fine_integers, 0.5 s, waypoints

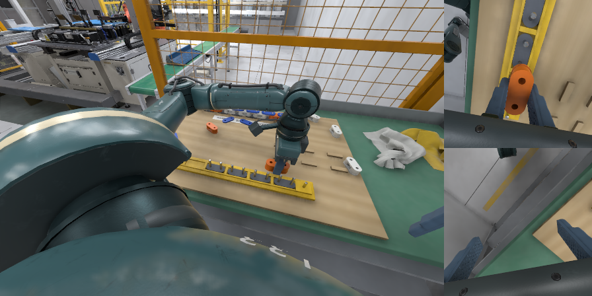R 394 -134 178, 0 0 -100, 0 100 0, 110. L 395 185 99, 0 0 -100, 82 57 -1, 27. Base. Head 50 44. Camera 82 63 457, 46 55 -69, 77 -64 0
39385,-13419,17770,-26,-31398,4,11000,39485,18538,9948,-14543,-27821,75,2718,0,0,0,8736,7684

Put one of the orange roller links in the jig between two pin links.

39392,-13424,17772,-28,-31401,2,11000,39428,18401,8262,-14504,-27766,-79,17,-7,-11,-1,8729,7684
